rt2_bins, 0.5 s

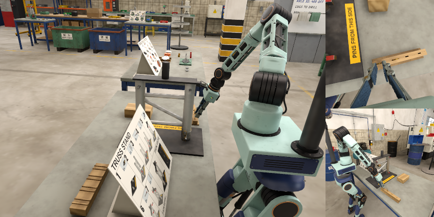R 214 -465 73, 36 -16 -92, 4 -98 19, 20. Base. Camera 322 783 671, 7 -90 -42, -99 -10 4

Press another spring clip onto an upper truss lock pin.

0 128 129 150 128 128 126 255 128 128 128
